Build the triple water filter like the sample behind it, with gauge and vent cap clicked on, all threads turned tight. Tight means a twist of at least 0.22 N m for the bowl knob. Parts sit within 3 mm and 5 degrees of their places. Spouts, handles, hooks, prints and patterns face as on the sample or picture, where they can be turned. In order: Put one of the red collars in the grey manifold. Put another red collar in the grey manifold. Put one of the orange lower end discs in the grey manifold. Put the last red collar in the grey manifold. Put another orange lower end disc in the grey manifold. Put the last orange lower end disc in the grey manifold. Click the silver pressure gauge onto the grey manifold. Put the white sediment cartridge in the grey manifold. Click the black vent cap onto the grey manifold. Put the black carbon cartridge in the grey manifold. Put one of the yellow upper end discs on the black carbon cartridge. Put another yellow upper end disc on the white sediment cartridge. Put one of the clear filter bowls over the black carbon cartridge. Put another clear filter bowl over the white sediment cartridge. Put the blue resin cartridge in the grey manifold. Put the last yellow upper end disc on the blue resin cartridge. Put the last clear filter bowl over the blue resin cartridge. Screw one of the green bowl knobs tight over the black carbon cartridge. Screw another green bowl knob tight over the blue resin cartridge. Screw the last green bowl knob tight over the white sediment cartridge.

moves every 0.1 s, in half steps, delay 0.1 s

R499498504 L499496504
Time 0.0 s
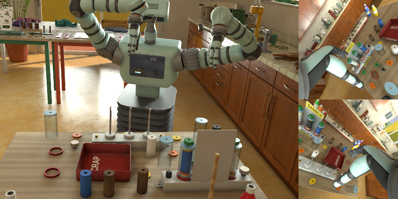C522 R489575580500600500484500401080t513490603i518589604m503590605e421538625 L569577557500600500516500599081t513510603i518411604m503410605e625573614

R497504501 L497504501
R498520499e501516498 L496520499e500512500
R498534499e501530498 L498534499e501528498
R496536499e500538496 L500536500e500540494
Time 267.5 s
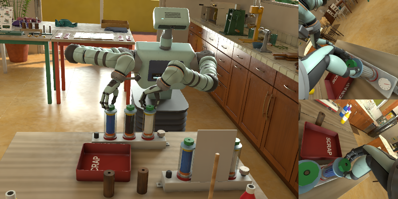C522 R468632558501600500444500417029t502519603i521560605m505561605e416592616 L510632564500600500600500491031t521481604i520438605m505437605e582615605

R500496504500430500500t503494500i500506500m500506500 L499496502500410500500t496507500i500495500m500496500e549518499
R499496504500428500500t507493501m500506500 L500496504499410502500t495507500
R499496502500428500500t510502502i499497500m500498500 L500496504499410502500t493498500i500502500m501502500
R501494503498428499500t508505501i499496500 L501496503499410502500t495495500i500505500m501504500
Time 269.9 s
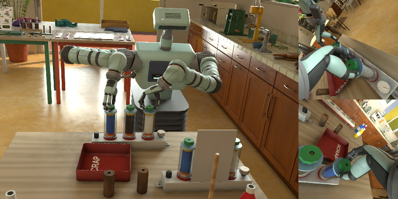C522 R467632558500600500473500404041t512512604i520566605m506566605e410594622 L510632564500600500600500499038t517485604i520434605m505435605e585615605

R503496503500458500500 L503498503500434500500
R502496505500454500500t501501500 L503496503500430500500t496500500
R501498503498454499500t501504500i500498500m500499500 L501496503500430500500t498497500i500501500m500501500e519494501
R499498502498454499500t501512499i500494499m500495499 L501496503500430500500t499490499i499505500m500504500
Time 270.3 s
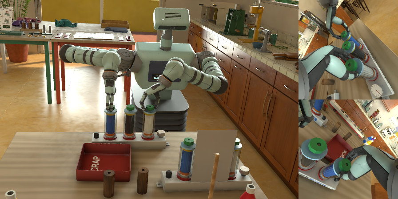C522 R467632558500600500507500400040t513513604i520566605m506566605e407594628 L510632564500600500587500549039t513486604i520434605m505435605e592615605

R499496502500466500500t500504500i500498500m500498500 L501496503499448502500t500497500i500502500m500501500
R501496503500484500500t501512498i500494499m500493499 L501498503499478502500t500502500
Rt500495501i500502501m500501501 Lt500504500
Rt499496501i500500501 Li500501500
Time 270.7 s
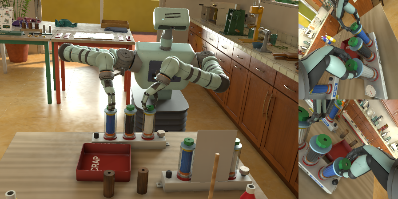C522 R467632559500600500523500403030t513519604i520562605m506562605e405593630 L510632564500600499573501568036t513484604i520436605m505436605e592613605

Rt500506499i500497500m500498500 L504496501500500500500t500501500i500505500m500504500
Rt502521495i499489498m499490497 L503496503
R503496503t503533488i499483495m499484494 Li500505500m500504500
Rt503529489i499486496m499487495 Li500499500m500504500
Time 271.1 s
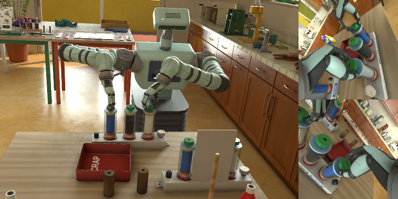C522 R467633559500600500522500403027t513520604i520560605m505559604e405593630 L510632564500600500573501568034t513486604i520440605m505439605e593613605

Rt503528490i498485496m500488496 Lt500497500i500502500m500501500
Rt504530488i498484496m500487496 Lt501486497i499507498m500505498
Rt504532487i498483495m500486495 Lt502474493i498513496m500511496
Lt502473492i498514496m499512496
R504496501500518500500 L503496503500518500500t503475492
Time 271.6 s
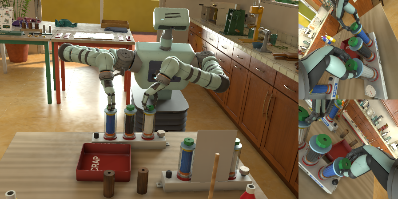C522 R467633558500600500522500403026t512521604i521560605m505559605e405593630 L510633564500600500573500568028t512481604i520441605m505441604e593613605

R504496501500544500500 L503496503500544500500t503474492i499516496m500513496
R504496501500560500500t504530488i497485496m500488496 L501496503500560500500t502474491m500514495
R501496503500566500500t507529489i497486496 L500496504500564500500t500471489i498519494m500515494
R501496503499566502500t511528490i497488497m500488496 L500496506500566500500t496471489i498520494
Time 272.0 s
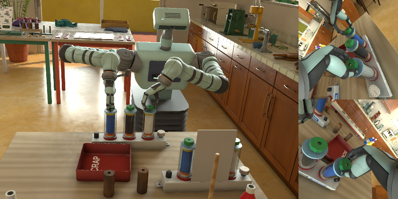C522 R468633558501600500488500401024t505521604i521558605m505559605e409594624 L510632563500600500592500540026t519479604i520440606m504443604e591615605

R499496502499566502500t514525491i497489497m500489496 L499496508500568500500t493472489i498521493m501512495
R499494504499550502500t517523492i497491497m499490496 L500496511500552500500t490472489i499522493
R500494504t520521494m499491497 L500496511500524500500
Rt520519495i498492498m499494498 Lt488472489i500522493m502510496
